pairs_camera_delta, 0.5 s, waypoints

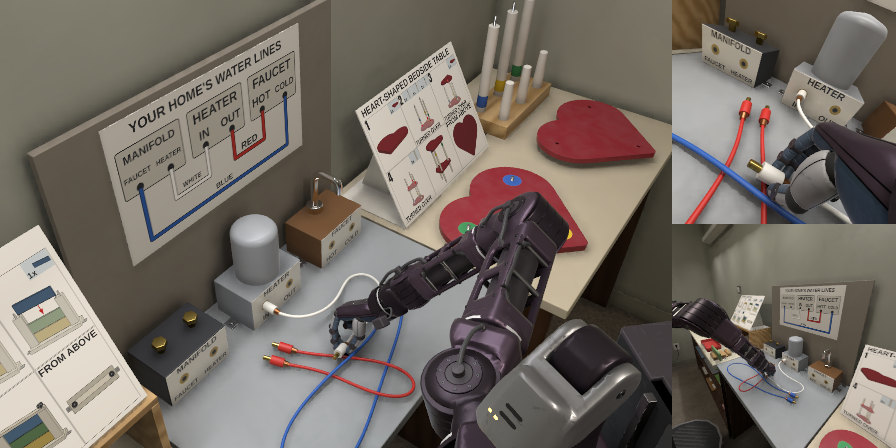R 15 232 1319, -19 89 42, -81 -39 45, 11, tips 12 27 104, 19 51 106, 5 50 105, -8 33 49, -18 33 45. Base. Camera 1056, 0 -76 -65

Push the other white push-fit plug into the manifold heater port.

position x=-27 y=+1 z=-62 rotation rx=-4.5 ry=+14.7 rz=+3.9 grip=-11 thumb thumb_x=+4 thumb_y=+23 thumb_z=-9 index index_x=-2 index_y=-14 index_z=-5 middle middle_x=-1 middle_y=-10 middle_z=-5 ring ring_x=-1 ring_y=+2 ring_z=-2 little little_x=+0 little_y=+1 little_z=-1 | base forward=+0 left=+0 turn_left=+0.0
